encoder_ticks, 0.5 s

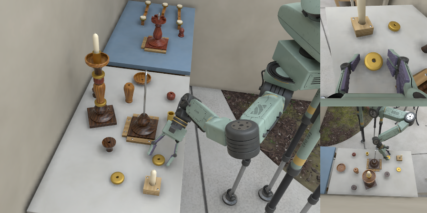R joints -49 101 112 137 135 100 -145, 668 36 26, 56 48 -67, 74 -65 15, 72. Torso joints 603. Camera 893 771 978, -20 -72 -66, -98 21 7
1496,3196,3323,3610,3582,3185,395,72,603

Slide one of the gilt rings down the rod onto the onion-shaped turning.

1495,3196,3323,3610,3583,3184,396,40,603
